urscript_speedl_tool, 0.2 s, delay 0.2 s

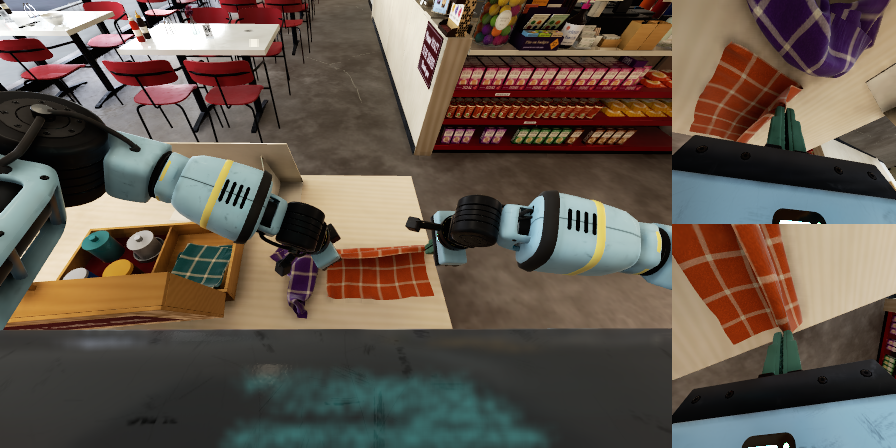R 237 521 334, -1 94 34, 2 -34 94, 2. L -19 521 329, 20 91 35, -49 -22 84, 2. Base. Head 0 52. Camera 623, 0 78 62, 100 0 0

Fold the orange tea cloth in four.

speedl(in_tool([-0.004, -0.083, 0.027, -0.17, 0.02, 0.00]), a=5) # right
rq_move(254) # right
speedl(in_tool([0.042, -0.075, 0.021, -0.17, -0.06, 0.10]), a=5) # left
rq_move(249) # left
set_base([0.000, 0.000, 0.00])
set_head([0.00, 0.00])
